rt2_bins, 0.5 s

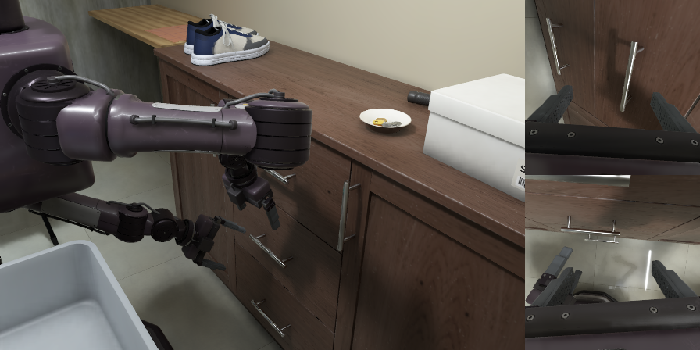R 473 -114 648, 34 6 -94, 17 -98 0, 105. L 458 -3 482, 80 -21 -56, 58 0 82, 107. Base. Camera -35 -880 1256, 49 72 -48, 82 -57 0

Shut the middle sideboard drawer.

0 128 128 128 128 128 128 12 129 127 128 128 128 128 0 128 128 128
